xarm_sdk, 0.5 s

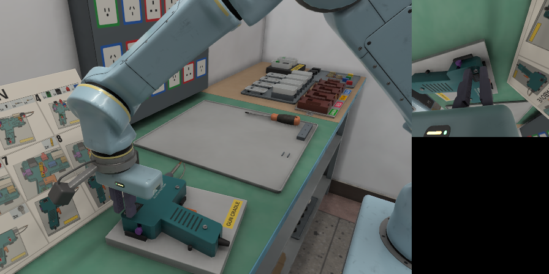R 537 297 68, 1 0 -100, 99 15 1, 15. Base. Camera 199 555 414, 48 -75 -46, -84 -55 1
arm.set_servo_cartesian([537.2, 297.4, 67.6, 179.7, 0.2, 98.5])
arm.set_gripper_position(174)
base.move(0.0, 0.0, 0.0)

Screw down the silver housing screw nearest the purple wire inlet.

arm.set_servo_cartesian([532.7, 302.8, 67.8, 180.1, 0.7, 161.6])
base.move(0.0, -0.1, 0.0)
